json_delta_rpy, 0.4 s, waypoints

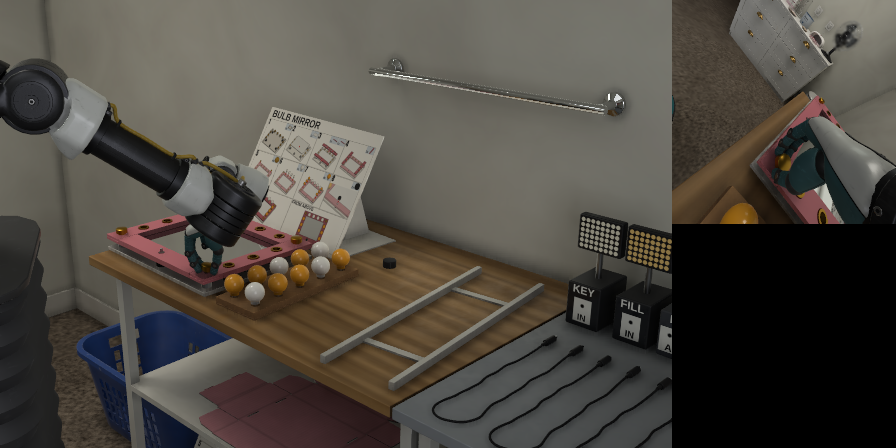R 413 -440 58, 11 -3 -99, 65 76 5, 18, tips 14 28 125, 24 60 125, 6 62 124, -11 43 56, -22 42 51. Base. Camera -1367 -334 779, 92 -20 -34, -21 -98 -1

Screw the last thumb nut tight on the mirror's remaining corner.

{"arm": {"position": {"x": 1.8, "y": 3.6, "z": -2.0}, "rotation": {"roll": 0.5, "pitch": -0.5, "yaw": -33.2}, "grip": 0.01, "thumb": {"thumb_x": 1.0, "thumb_y": 12.8, "thumb_z": -3.0}, "index": {"index_x": -1.1, "index_y": -4.7, "index_z": -1.2}, "middle": {"middle_x": 0.0, "middle_y": -9.0, "middle_z": -3.0}, "ring": {"ring_x": -0.2, "ring_y": 0.3, "ring_z": -0.3}, "little": {"little_x": 0.8, "little_y": -0.8, "little_z": 0.6}}, "base": {"forward": 0.0, "left": -0.2, "turn_left": 0.0}}
